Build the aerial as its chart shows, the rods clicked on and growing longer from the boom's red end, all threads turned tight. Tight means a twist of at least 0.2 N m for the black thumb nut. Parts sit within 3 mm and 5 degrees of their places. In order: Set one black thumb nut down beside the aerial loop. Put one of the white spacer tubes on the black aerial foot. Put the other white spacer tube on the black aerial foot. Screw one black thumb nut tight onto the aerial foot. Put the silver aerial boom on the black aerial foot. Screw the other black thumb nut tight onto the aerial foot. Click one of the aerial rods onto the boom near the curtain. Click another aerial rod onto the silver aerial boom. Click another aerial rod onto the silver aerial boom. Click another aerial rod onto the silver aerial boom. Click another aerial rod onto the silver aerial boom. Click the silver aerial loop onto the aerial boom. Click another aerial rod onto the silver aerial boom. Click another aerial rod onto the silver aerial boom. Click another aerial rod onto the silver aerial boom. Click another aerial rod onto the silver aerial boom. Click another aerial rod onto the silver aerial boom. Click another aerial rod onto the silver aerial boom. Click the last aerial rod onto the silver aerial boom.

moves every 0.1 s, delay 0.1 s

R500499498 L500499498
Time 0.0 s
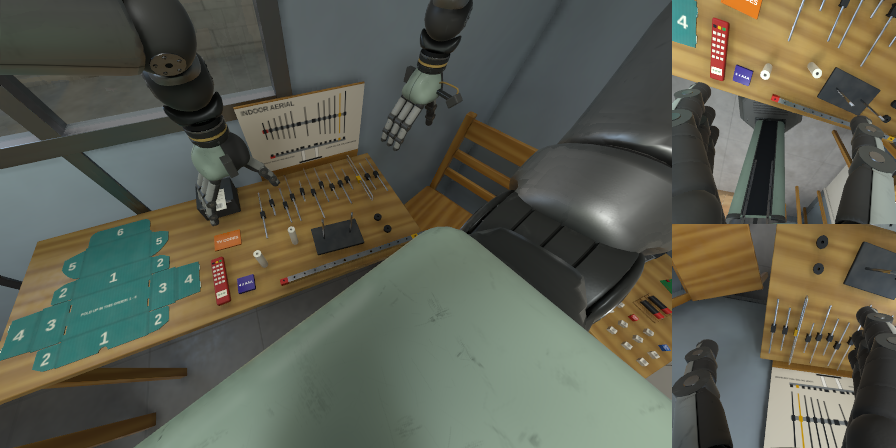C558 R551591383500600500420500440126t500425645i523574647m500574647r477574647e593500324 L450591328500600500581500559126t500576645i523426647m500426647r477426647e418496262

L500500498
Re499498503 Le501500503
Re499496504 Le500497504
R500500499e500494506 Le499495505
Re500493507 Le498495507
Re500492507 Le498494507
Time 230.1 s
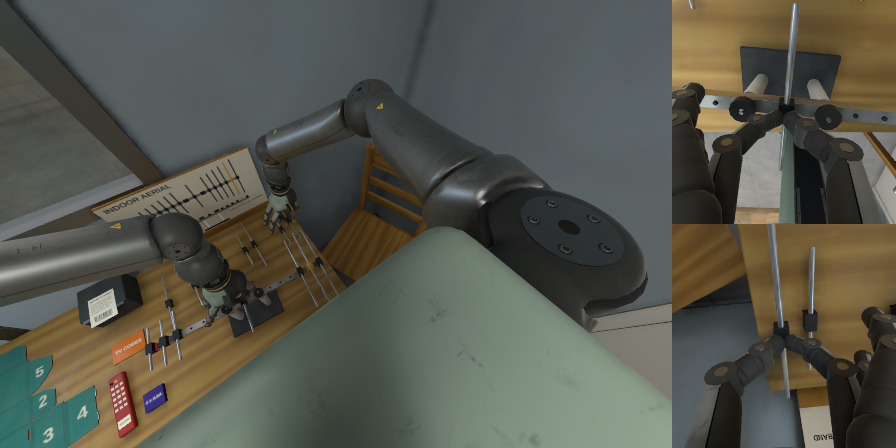C557 R455673369496600497420495440000t500492644i523577645m500508647r477579645e518559352 L435653290496600498587505549000t500508644i523422645m500492647r477412641e384549257

L500516499
L500517499499500500500
hold
hold
L499515498
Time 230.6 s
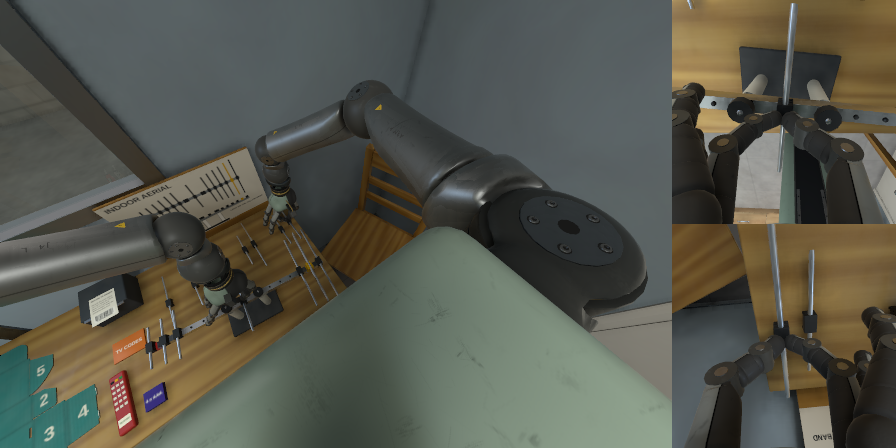C557 R454673369496600497420495440000t500492644i523577645m500508647r477579645e516559353 L435654291495600498587506549000t500507643i523422645m500491646r477412641e383550258

L499510498
L499505498
L500501498500500500500
L500497498
L500496499
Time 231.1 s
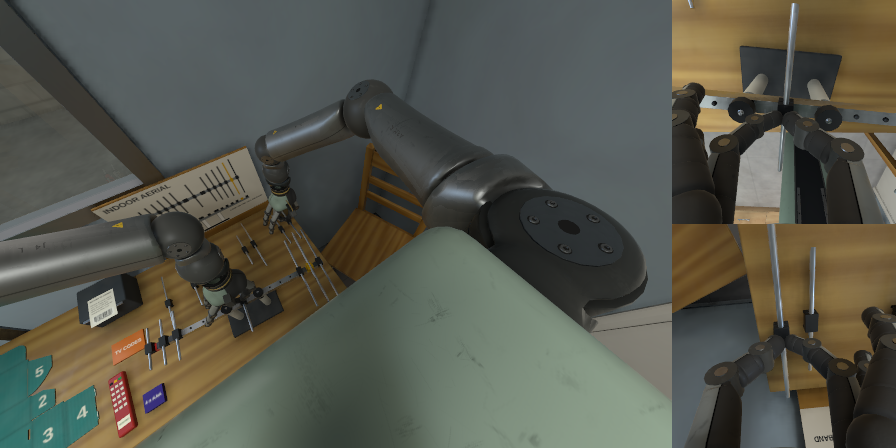C557 R455673369496600497420495440000t500492644i523577645m500508647r477579645e517559352 L435653290495600497587506549000t500508644i523422645m500492646r477412641e384550257

hold
hold
hold
L501498499t500483491m500527483
Lt500489494i500494497m500519489r500497498
L501497499t500502498i500486492m500502496r500490493
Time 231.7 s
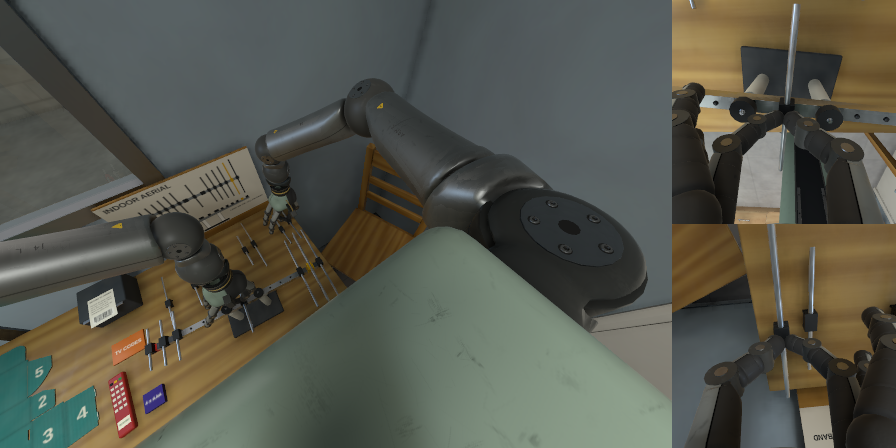C558 R455672368496600497420495440000t500492644i523577645m500508647r477579645e518558352 L435653289495600497587506549000t500509644i523422645m500493647r477412641e384549257

L501496499t500511500i500478486m500489499r500489492
L501493499t500513501i500484489m500487500
L500491500i500489491m500488502r500495496e499492500
L497487508t500506501i500495496r500496496e504479504
L493484517500499500500r500496496e507475506
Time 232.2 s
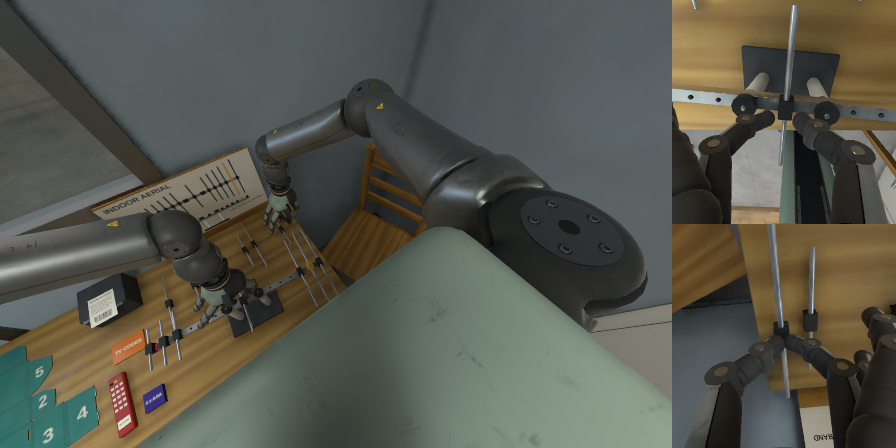C557 R455673369496600497420495440000t500492644i523577645m500508647r477579645e518559352 L435650290495600497587505549021t500520645i523399631m500481646r477401632e384545257

L488489531500498500500t500501500r500496496e507485507
L484498542500498500500r500498498e510498511
L481505548500497500500e515505516
L481508548500497500500
L482509547500497500500
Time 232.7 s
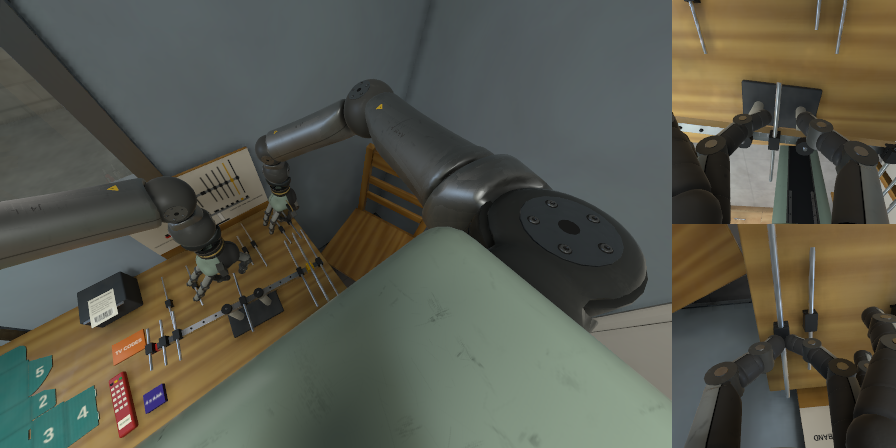C557 R455673369496600497420495440000t500492644i523577645m500508647r477579645e518559352 L428647308496600497585506552023t500521645i523397629m500480647r477402633e389541262

L483510547501497500500r500497498
L483513545501497500500
L483517544r500496496
L485526538501498501500r500496496
L488533530501497501500r500497497
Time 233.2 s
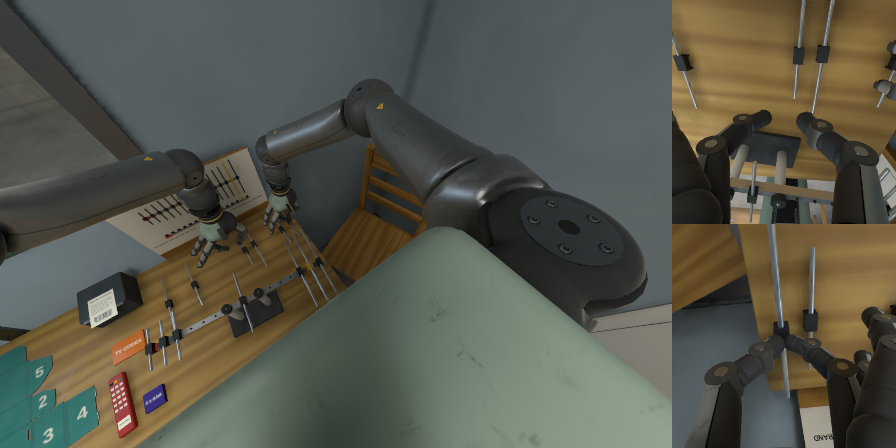C558 R455673368496600497420495440000t500492644i523577645m500508647r477579645e518559352 L419654334496600496582505556023t500521645i523397629m500480647r477400632e403548273

L493533516
L498527505
L499516499
L499505498501500500500
hold
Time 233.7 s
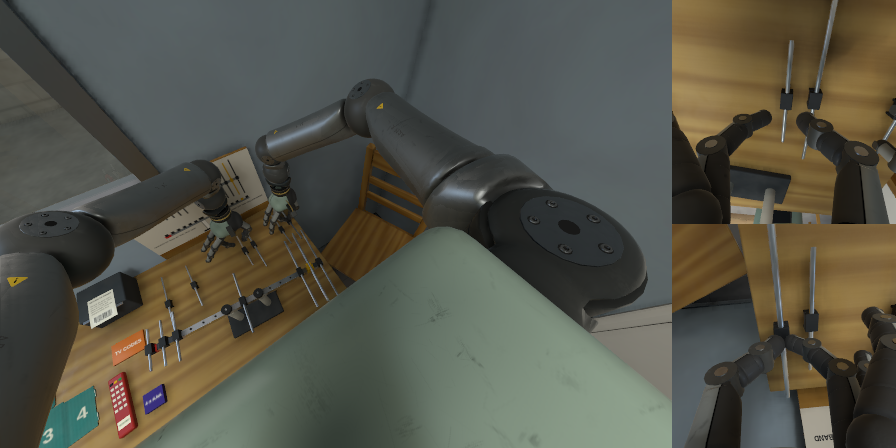C558 R455673368496600497420495440000t500492644i523577645m500508647r477579645e518559352 L415669343496600496581505558023t500521645i523397629m500480647r477398629e416561279

hold
hold
hold
L500498497
hold
L500499497
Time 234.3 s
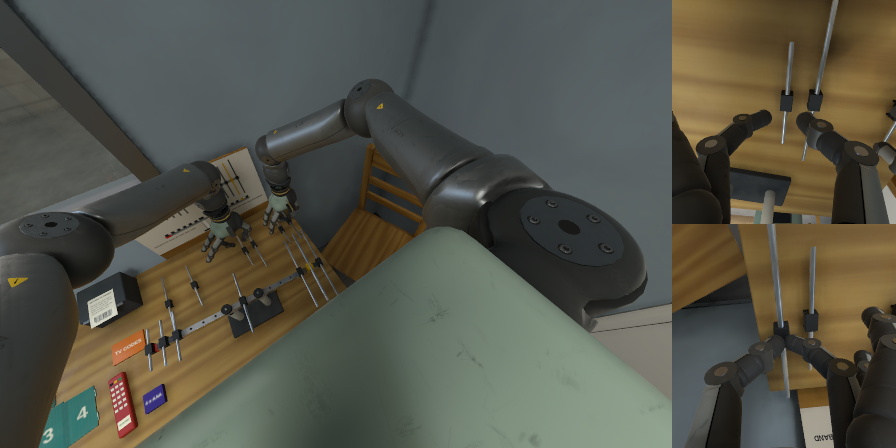C558 R455673368496600497420495440000t500492644i523577645m500508647r477579645e518559352 L415669343496600497581505558023t500521645i523397629m500480647r477398629e415561279

hold
hold
L502511495
L504523493
L503525494
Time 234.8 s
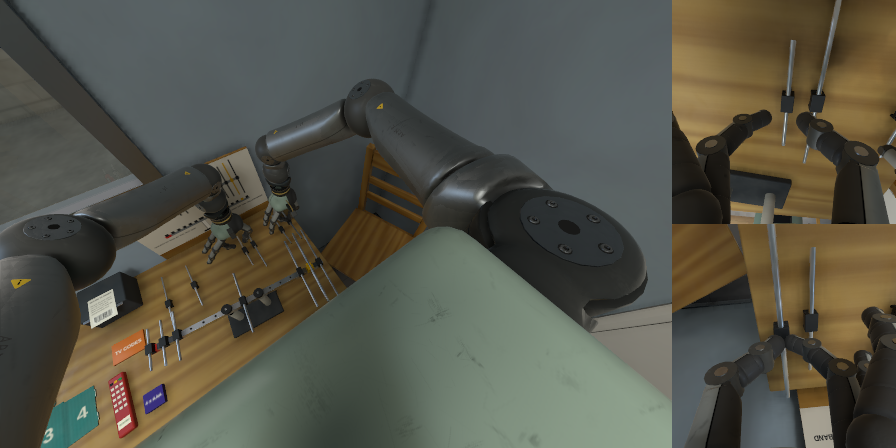C558 R455673368496600497420495440000t500492644i523577645m500508647r477579645e518559352 L416673342496600497581505558023t500521645i523397629m500480647r477398629e415562279

L500517497
L500509498
L501502498
hold
hold
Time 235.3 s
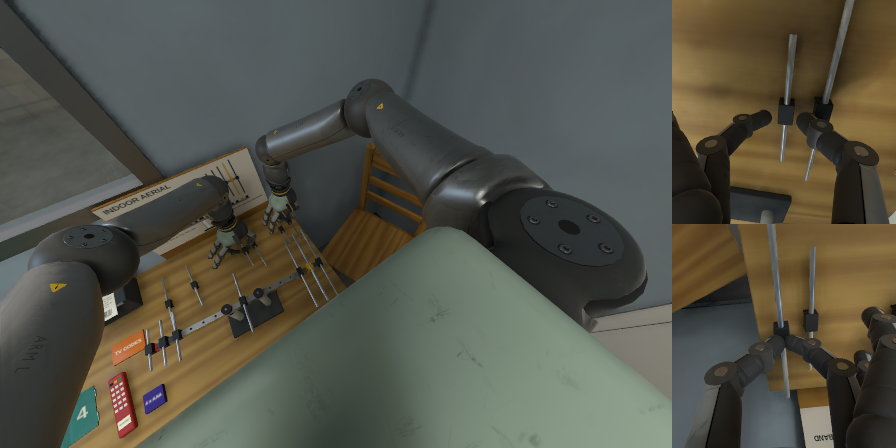C558 R455673368496600497420495440000t500492644i523577645m500508647r477579645e518559352 L416679341496600497581505558023t500521645i523397629m500480647r477398629e419569279

Lt500498500m500502500
Lt500495500m500505500
hold
Lt500495500m500505500
Lt500495500m500505500
Lt500495500m500505500
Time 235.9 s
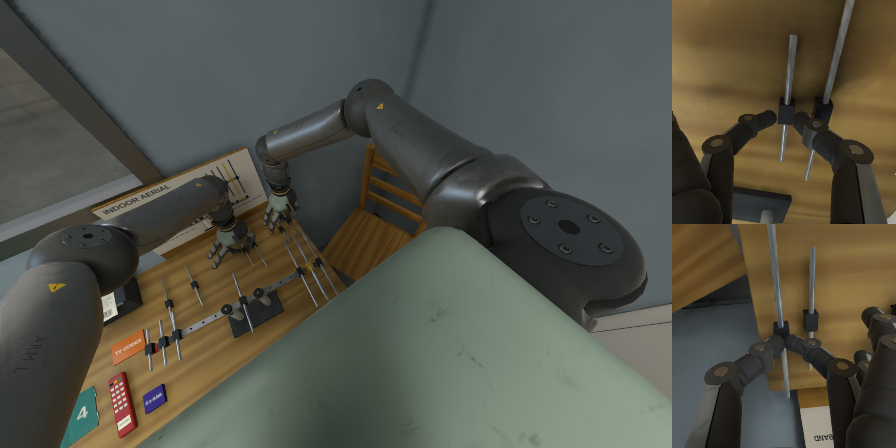C558 R455673368496600497420495440000t500492644i523577645m500508647r477579645e518559352 L416679341496600497581505558013t500516645i523397629m500486647r477398629e419568279

Lt500495500m500505500
Lt500495500m500505500
Lt500495500m500505500
Lt500495500m500506500
Lt500499500m500503499
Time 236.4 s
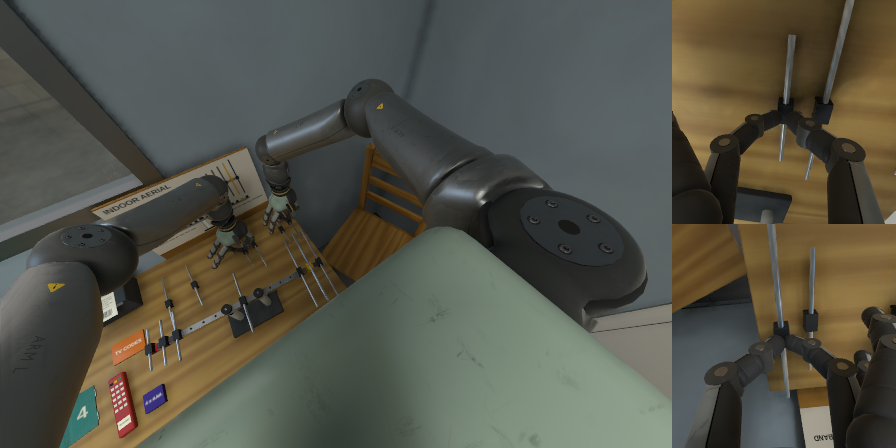C558 R455673368496600497420495440000t500492644i523577645m500508647r477579645e518559352 L416679341496600497581505558002t500510645i523397629m500491648r477398629e418568279

Lt500492496i500502501m500514493r500503502
Lt500486493i500505504m500523487r500505504
Lt500482490i500506505m500529482r500506505
R500496499 Li500506505r500506505
R500485499 Li500506505r500506505
R500471498 L500499497i500507505r500507505
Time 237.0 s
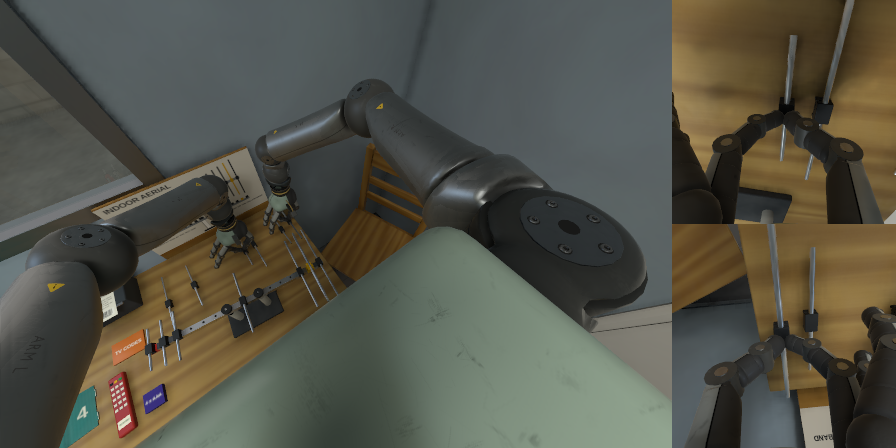C558 R455672368496600497420495440000t500492644i523577645m500508647r477579645e518558352 L416679341496600497581505558000t500508645i523403634m500493647r477404634e418568279

R500459498 L500492495i500507504r500507504
R501452497 L499482492i500507504r500507504
R500448493500501500500e508469502 L496473481i500507504r500507504
R499451486500502500500 L494469468501501499500i500507504r500506504
R499459474500502500500 L493467459501502499500i500507504r500506503
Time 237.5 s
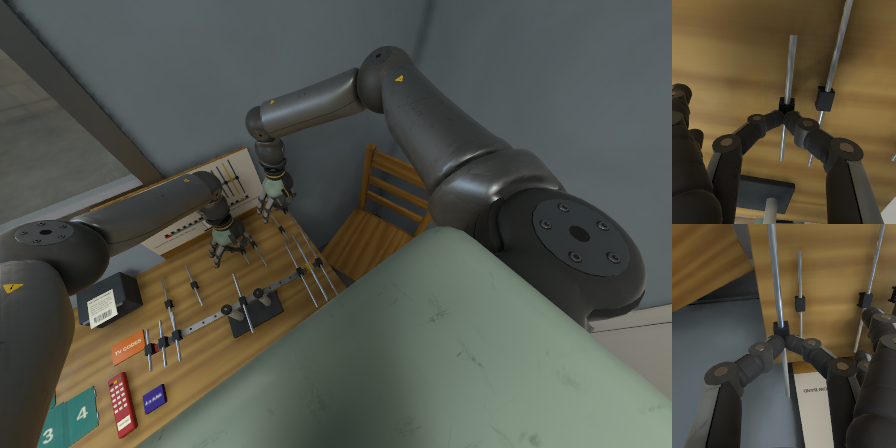C558 R455651367496600497420495441000t500492644i523577645m500508647r477579645e523545354 L415673337496600497581505558000t500509645i523414641m500493647r477414641e410562276

R499469462499502499500 L492469454500502499500i500505503r500507503
R499483454499502499500 L493472452500502499500
R499495451500502500500 L493473453500502499500
R499504449500502500500 L493473453500502499500
R499507449499503500500e488505498 L493473452500503498500
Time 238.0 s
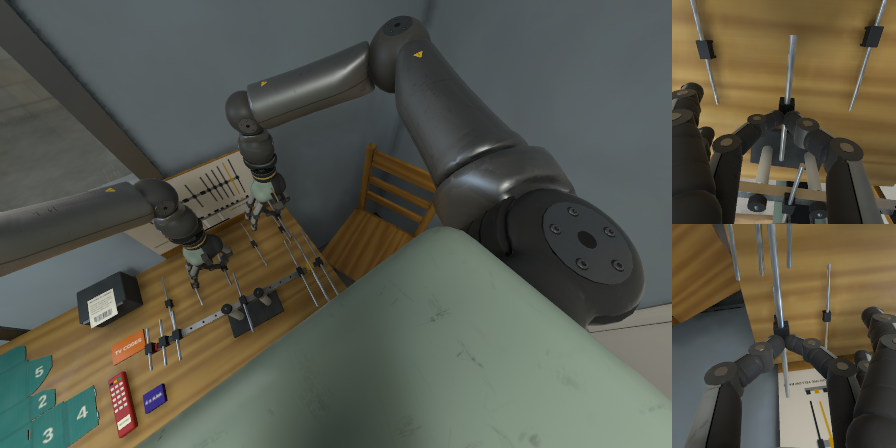C558 R455638348496600497417495444000t500492644i523577645m500508647r477579645e527539355 L411657314497600499583503556000t500509645i523420645m500493647r477422645e385547259

R499508448499503500500 L492473452e472486457
R499508447499502500500 L492473452500502499500e477487458
R499508448499502500500 L492475452500502499500
R498507450500502500500 L493477452500502499500
R500509450500502500500 L493490451499502499500
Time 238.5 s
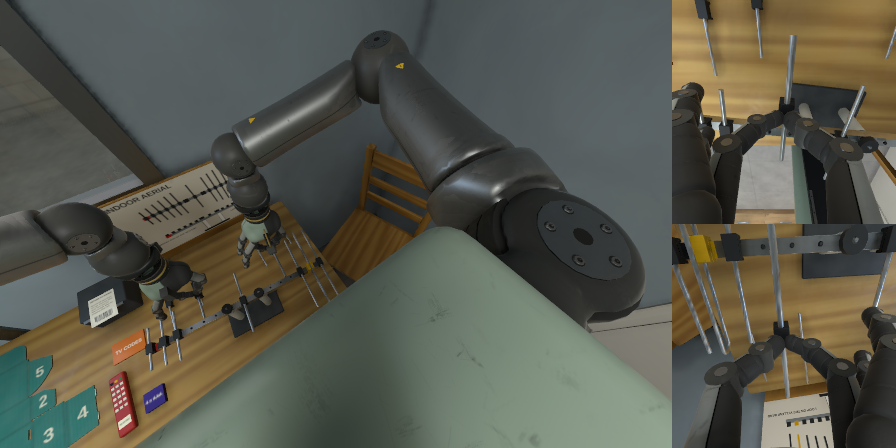C557 R454642321495600497415494448000t500492644i523577645m500508647r477579645e519543353 L407643289499600501585501552000t500509645i523421645m500493647r477422645e371538235

R500509453500502500500 L493504456
R500511463 L496517472500501500500
R500511475499501500500e483508492 L500522489
R501507488 L501516499
L502505501499500500500
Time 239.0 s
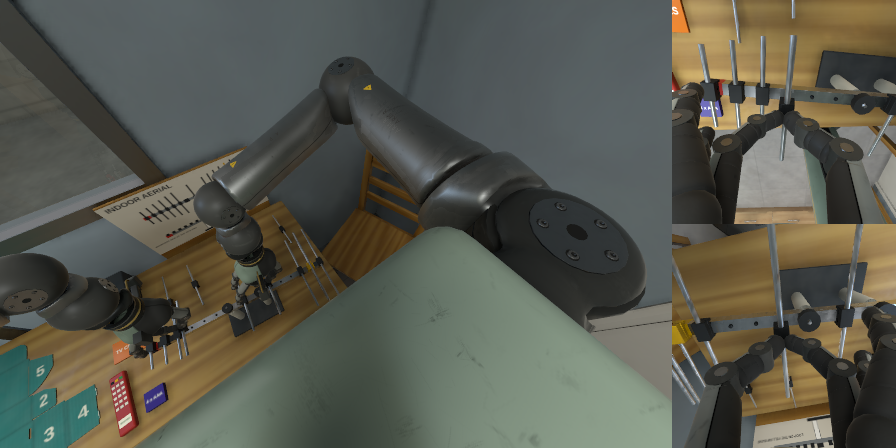C557 R453648300496600497413495450000t500492644i523577645m500508647r477579645e506549349 L404646272500600501586500550000t500509645i523421645m500493647r477422645e366541220

hold
hold
hold
hold
L501499501
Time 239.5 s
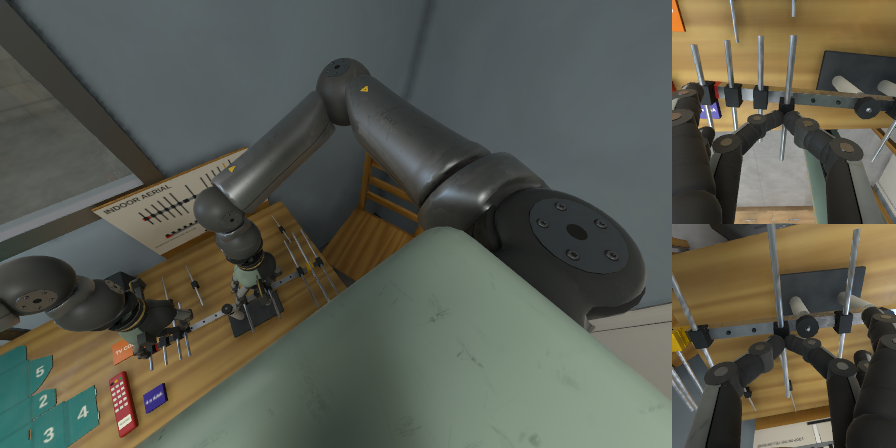C557 R453648298495600496413494451000t500492644i523577645m500508647r477579645e505549348 L404648271500600500586500550000t500509645i523421645m500493647r477422645e366542220

R501500501 L502499502
hold
hold
hold
R502502501501500501500 L502503501499501502500
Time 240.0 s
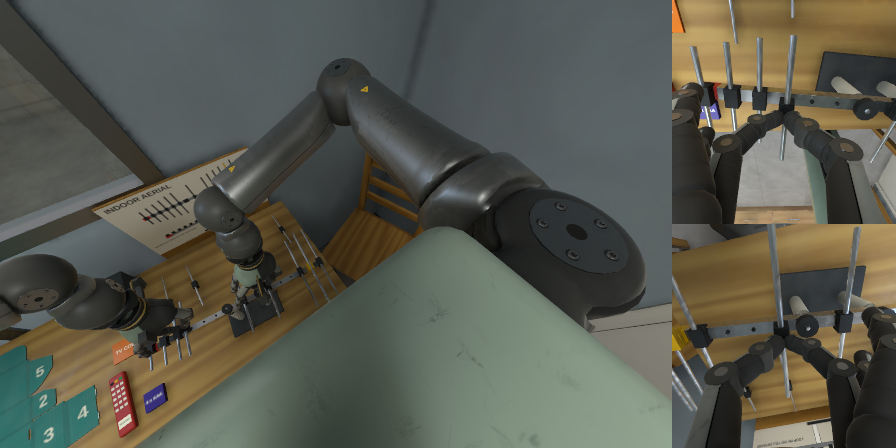C557 R453649298495600496413494451000t500492644i523577645m500508647r477579645e505549348 L404648272500600500586500550000t500509645i523421645m500493647r477422645e366542220

R502506502501499501500 L502507502499501503500
R502508502 L502509502499501503500
R502507502 L502508500499500503500
R502506500 L502506499
R501505499 L501504499
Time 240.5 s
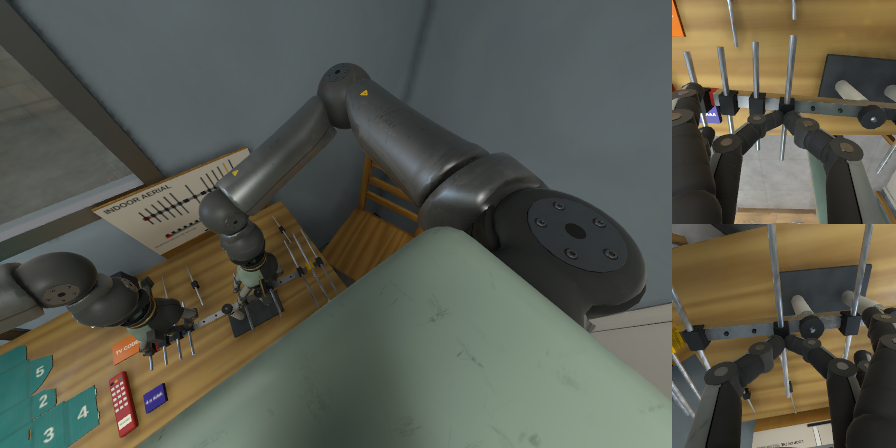C557 R453652299495600497414494450000t500492644i523577645m500508647r477579645e506551348 L405652272496600498587505549000t500509645i523421645m500493647r477422645e367544226

R501504499 L501504499
R501504500 L501504499
R501506500 L501506500
R501509500 L501510500
R501513500 L501514500
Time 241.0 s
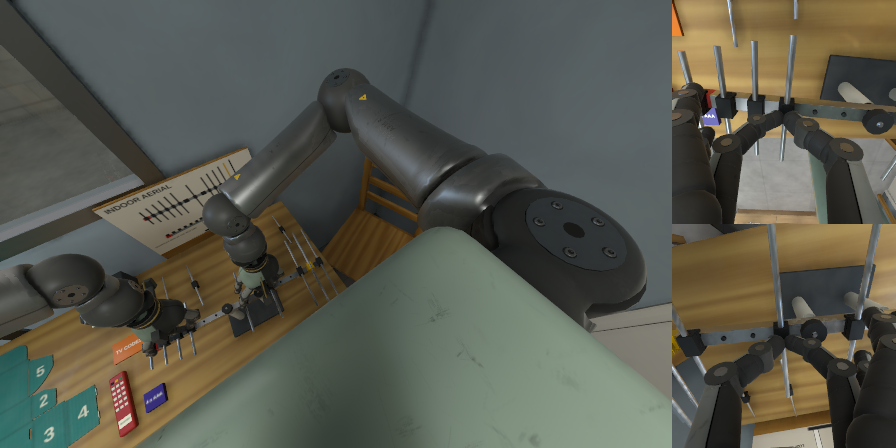C557 R453654300494600497414494450000t500492644i523577645m500508647r477579645e505553348 L404653273495600498587505549000t500508644i523421645m500492647r477422645e367545227

R502516501 L501517500
R501516501
L500517499499500499500
hold
R501515501 L499515499
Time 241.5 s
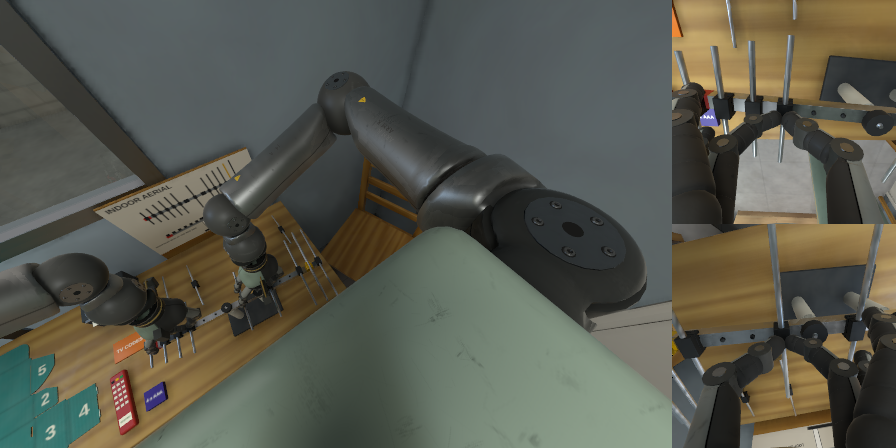C557 R451655301494600498414493450000t500492643i523577645m500508646r477579645e504554349 L403654274494600498587506549000t500507643i523421645m500490646r477422645e366546229

R501510501e500508499 L499511499e501503502
R501505501e500501500 L499505499
R501500501 L500501499
R502496500 L500497499
R502496500
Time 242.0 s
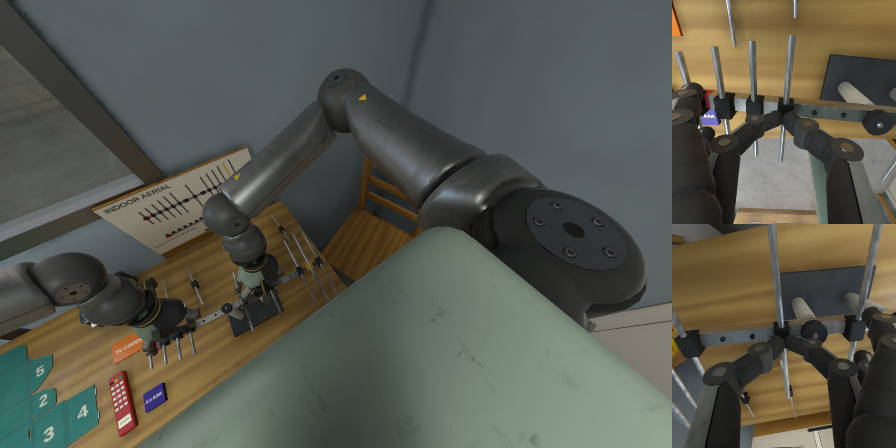C557 R453654299495600497414494450000t500492644i523577645m500508647r477579645e506552348 L405653273496600497587505549000t500508644i523421645m500492647r477422645e368544227

R502496500 L501497499
hold
hold
R502497500t500516492i500501500m500473484r500501499 Li500499499m500528483
Rt500509495i500507497m500481489r500507496 L501498500t500489494i500494496m500520489r500493497
Rt500497499i500516491m500498496r500517490 Lt500502498i500487492m500502496r500484492
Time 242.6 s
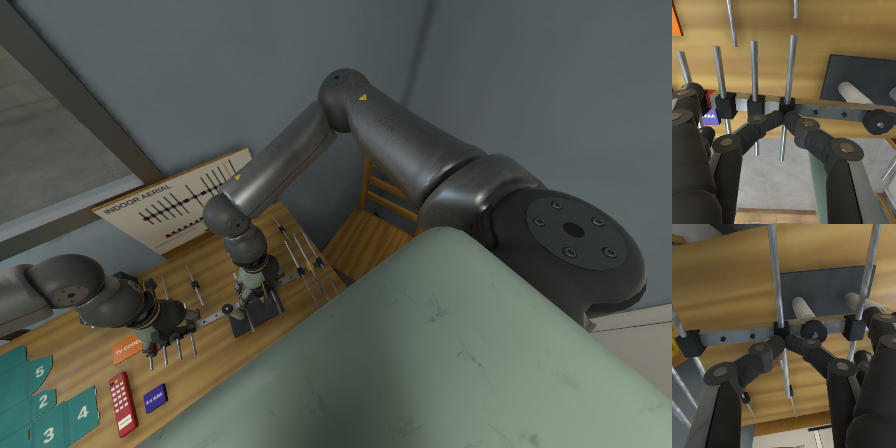C557 R454654299495600497414494450000t500492644i523578645m500508647r477579645e506553348 L405653272496600498587505549000t500509645i523420645m500493647r477422645e368544226

R501495500t500488501i500519489m500510500r500518489 L502496500t500511500i500486492m500489499r500481489
R502492500t500486501i500516489m500512500r500516488 L502493500t500513500i500487491m500486500r500482487
R502491500t500489501i500511491 L502491500t500511501i500488491m500487502r500490492
R501484500t500495501i500504496r500504497 L501487500t500505501i500491493m500494501r500494495
R501476500r500504496 L501484499
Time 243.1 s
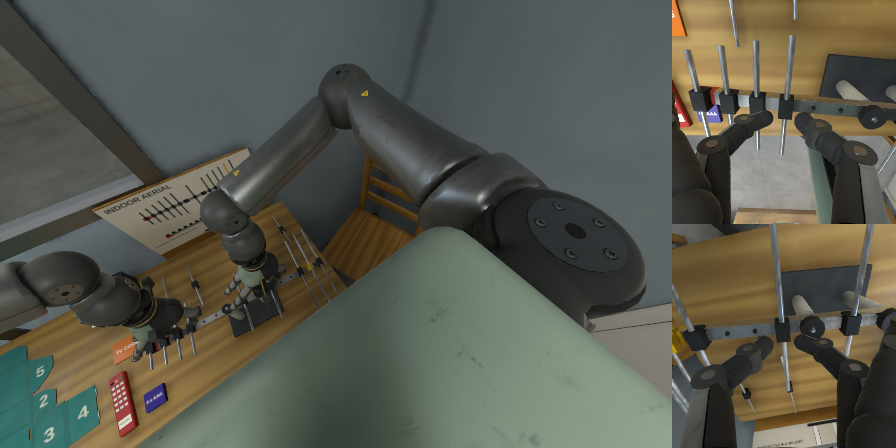C557 R453651299495600497414494450021t500480645i523598633m500518646r477599633e506551348 L405650273496600498587505549022t500520644i523400632m500481646r477399631e367543226

R501474499 L501483499
R501477499i500507494 L501484499
R501486499 L501490499
Ri500504496
hold
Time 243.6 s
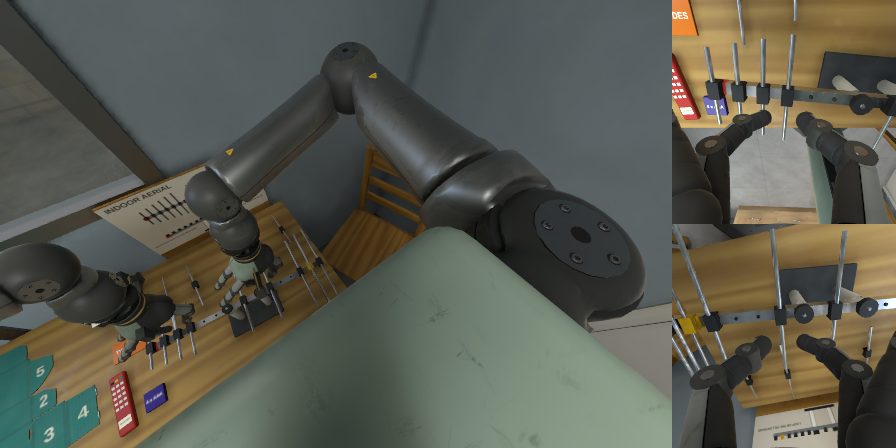C557 R453640299495600497414494450023t500479645i523603629m500520646r477602629e507544349 L405643272496600498587505549023t500521645i523397629m500480646r477397629e367539224

R501500500
hold
hold
L502500499
R502500499
L502500500
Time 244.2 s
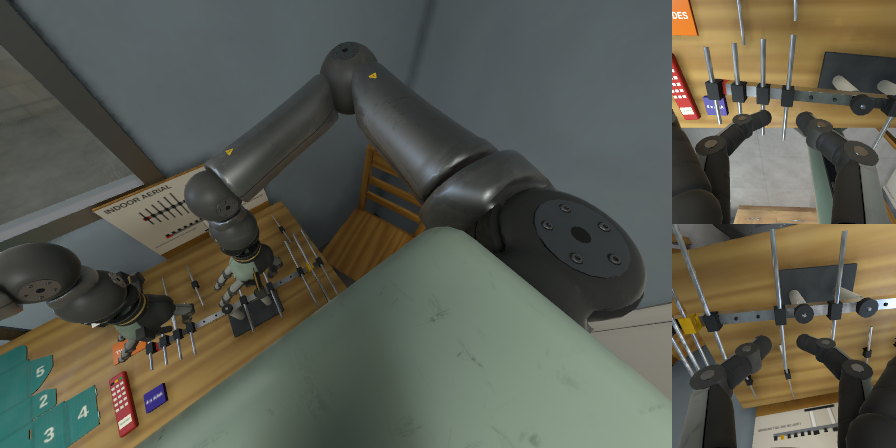C557 R453640299495600497414494450023t500479645i523602629m500520646r477603629e507544349 L405644272496600498587505549023t500521645i523398629m500480646r477397629e367539224

hold
hold
hold
B501501497
B502505486
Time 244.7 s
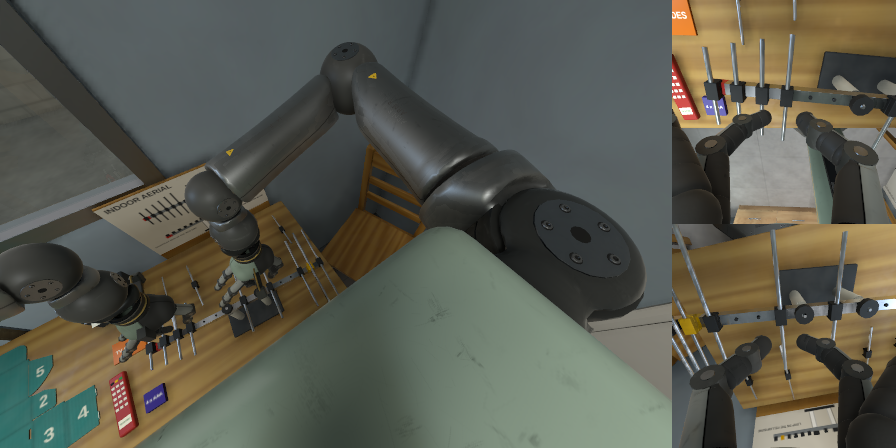C557 R454640299495600497414494450023t500479645i523602629m500520646r477603629e507544349 L405644272496600498587505549023t500521645i523398629m500480646r477397629e367539224

B505510471
B508514457
B510518446
B511521437
B513523430
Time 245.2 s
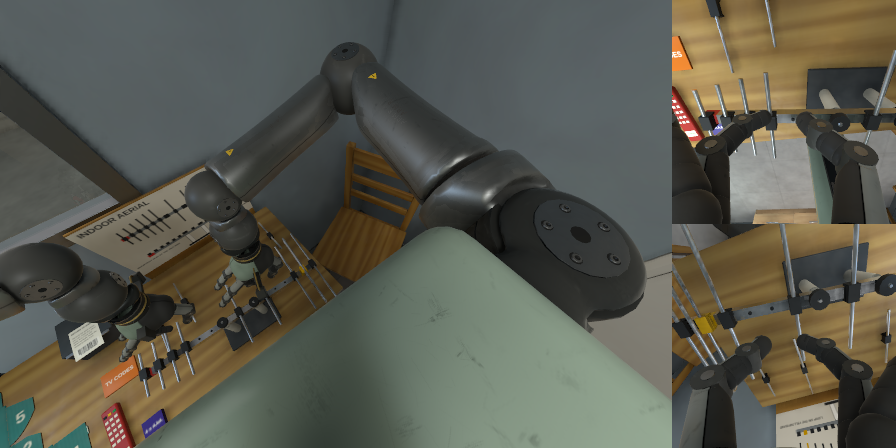C557 R453640299495600497414494450023t500479645i523602629m500520646r477603629e505544349 L405644273496600498587505549023t500521645i523398629m500480646r477397629e368539221

B514524427
B514524427
B512522433
B511519439
B509516449
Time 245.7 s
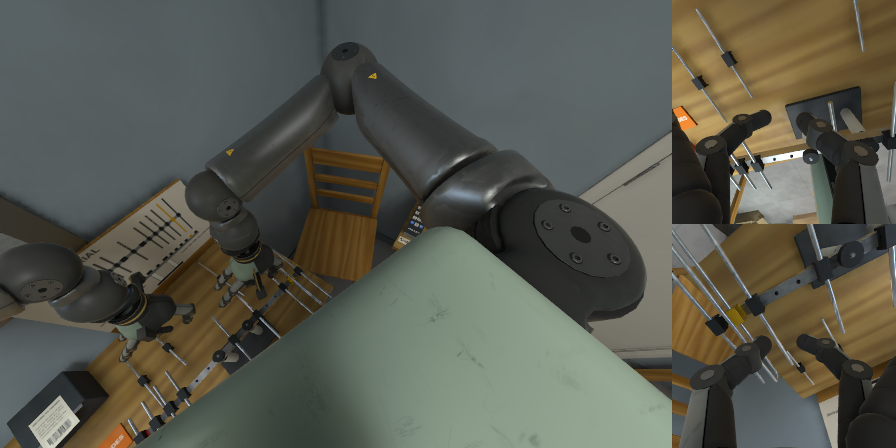C557 R454640299495600497414494450023t500479645i523602629m500520646r477603629e506544349 L405644272496600498587505549023t500521645i523398629m500480646r477397629e369539221

B507512463
B504507477
hold
hold
R503498500 L502499501 B500500500
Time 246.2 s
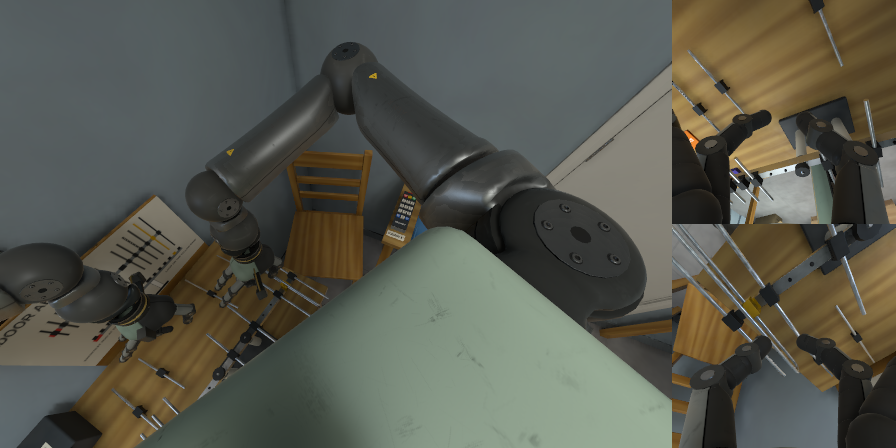C557 R454640299495600497414494450023t500479645i523602629m500520646r477603629e508544348 L405644272496600498587505549023t500521645i523398629m500480646r477397629e368539224

R508493505e508489503 L503500512500496500500
R515490511e516479506 L504502526500492500500
R525493518e528484511 L506509539500488500500
R531499522e536495514 L509517547500485500500
R528506519e532503512 L510523549500483500500
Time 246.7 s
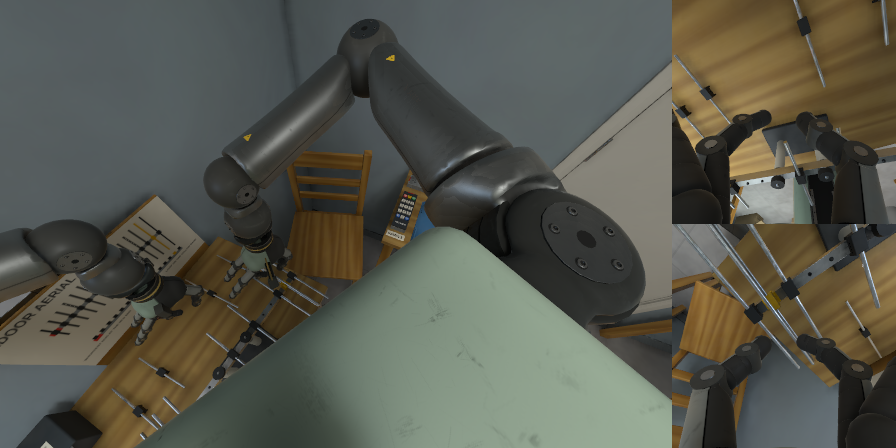C557 R461638305495600497414494450023t500479645i523603629m500520646r477603629e514538352 L406647285496600497579505561023t500521645i523398629m500480646r477397629e370540233

R519508513e519505506 L509523549500482501500
R510506505 L507523547500482501500
L506523547501483500500
L506524546501483500500
L506524543501484500500
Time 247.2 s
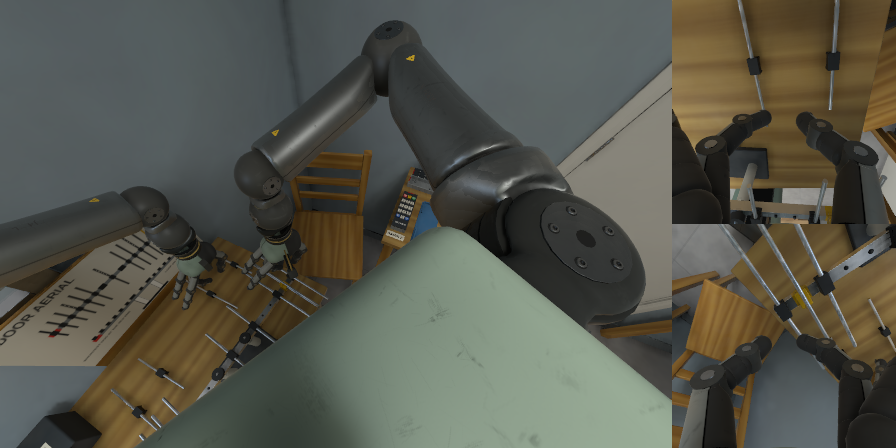C557 R468640309495600497414494450023t500479645i523603629m500520646r477603629e524540354 L410660312497600495555506583023t500521645i523398629m500480646r477397629e383551255

L506522534501487500500
L504518524501491501500
L501510511501496501500
L500502502
hold
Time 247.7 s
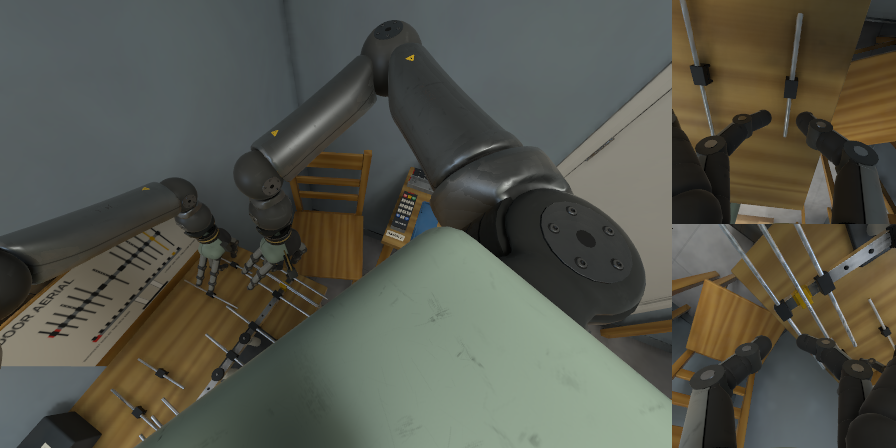C558 R468640309495600497414494450023t500479645i523603629m500520646r477603629e523539354 L412669325498600495540506591023t500521645i523398629m500480646r477397629e396561267

hold
hold
hold
R500499499
R499499499 L499499499
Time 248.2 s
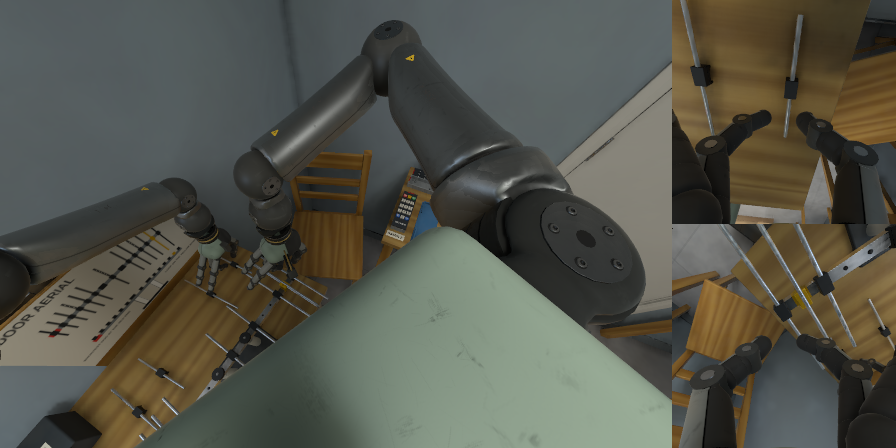C558 R468640309495600497414494450023t500479645i523603629m500520646r477603629e523539354 L412669325498600495540505591023t500521645i523398629m500480646r477397629e396561267

hold
hold
hold
L497507502
L495515504500501500500
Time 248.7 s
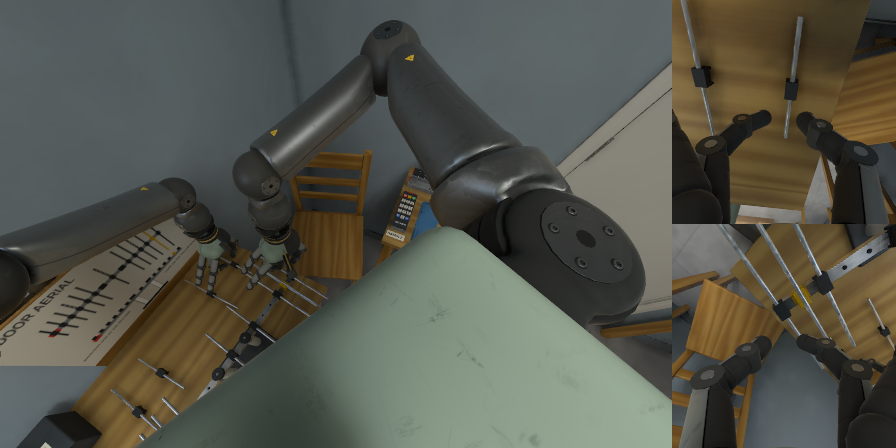C558 R467640309495600497414494450023t500479645i523603629m500520646r477603629e523539354 L411669326498600496540505591023t500521645i523398629m500480646r477397629e396561267

L496519503
L498519501500501500500
L500515500
L501511498
L500505498
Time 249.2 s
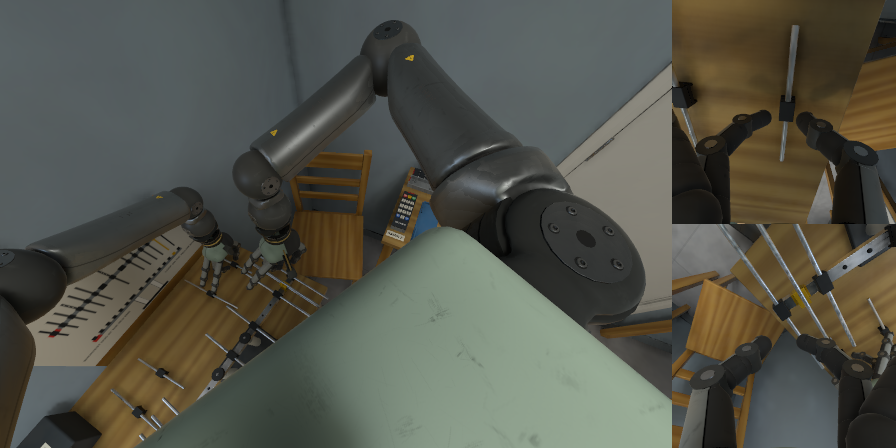C558 R467640309495600497414494450023t500479645i523603629m500520646r477603629e523539354 L410679327498600495542505591023t500521645i523398629m500480646r477397629e400567269

hold
hold
Lt500498500m500501500
L501499500t500495500m500505500
Lt500495500
Lt500495500m500505500
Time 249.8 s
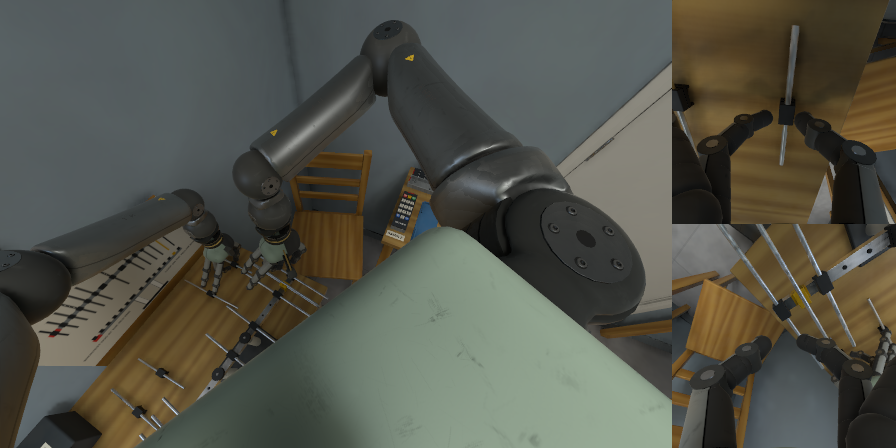C558 R467640309495600497414494450023t500479645i523603629m500520646r477603629e523539354 L410680327498600495542505591018t500518645i523398629m500483646r477397629e400568269

Lt500495500m500505500
Lt500495500m500505500
Lt500495500m500505500
Lt500495500m500505500
Lt500499500m500505500
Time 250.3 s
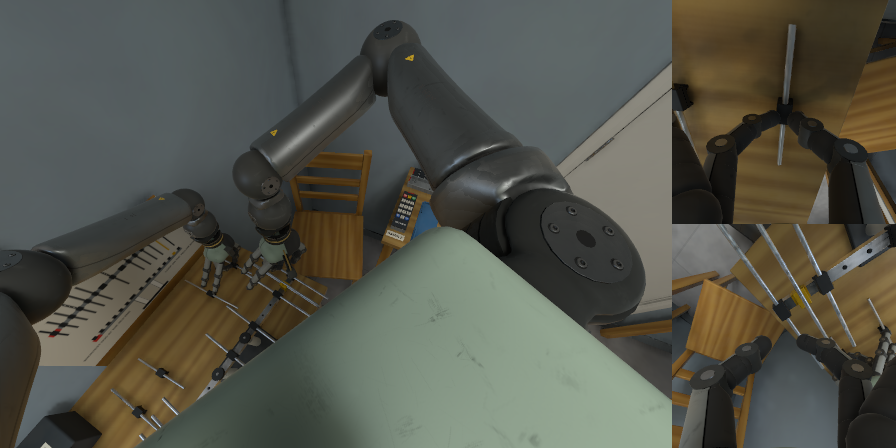C558 R467640309495600497414494450023t500479645i523603629m500520646r477603629e523539354 L410680327498600495542505591005t500512645i523398629m500489647r477397629e401568269

Lm500506500
Lt500498499m500503499
Lt500490496i500501501m500513494r500502501
Lt500484493i500504504m500522488r500505504
Lt500481491i500508506m500527484r500506505
Li500507506r500506505
